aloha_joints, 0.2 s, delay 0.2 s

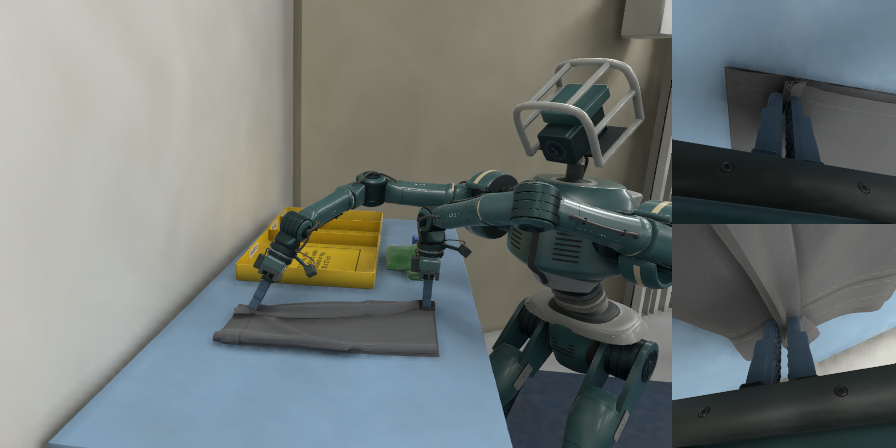R joints 97 49 -108 68 -95 51 -115, 663 -389 35, 53 -3 -85, 57 76 32, 8. L joints 109 -23 -105 83 109 -73 55, 293 -188 27, 4 3 -100, 72 69 5, 5. Torso joints 265. Base. Camera 1213 666 555, -58 -77 -26, -81 59 2
[1.908, -0.401, -1.836, 1.448, 1.909, -1.270, 0.952, 0.05, 1.693, 0.863, -1.885, 1.193, -1.660, 0.884, -2.013, 0.07, 0.265, 0.000, 0.000, 0.000]

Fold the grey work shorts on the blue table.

[1.915, -0.388, -1.835, 1.488, 1.903, -1.260, 0.976, 0.19, 1.699, 0.869, -1.891, 1.218, -1.678, 0.888, -1.979, 0.43, 0.265, 0.000, 0.000, 0.000]
